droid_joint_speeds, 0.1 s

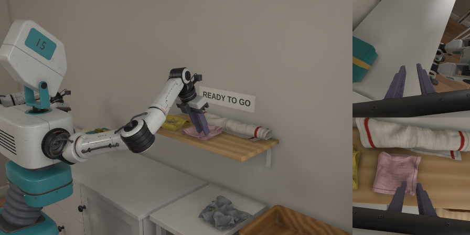R joints 139 69 -110 87 -84 91 20, 515 -464 375, 46 -4 -89, -7 -100 1, 28. L joints 77 87 -66 102 -59 88 -37, 389 356 207, 6 -53 -85, -82 -51 26, 30. Torso joints 306. Base. Camera -529 -1360 839, 68 68 -29, 71 -71 -1

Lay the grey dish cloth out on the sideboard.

[0.15, -0.14, 0.14, -0.19, 0.06, 0.29, -0.01, 0.78, 0.00, 0.00, 0.00, 0.00, 0.00, 0.00, -0.01, 0.77, 0.000, 0.000, 0.000, 0.00]
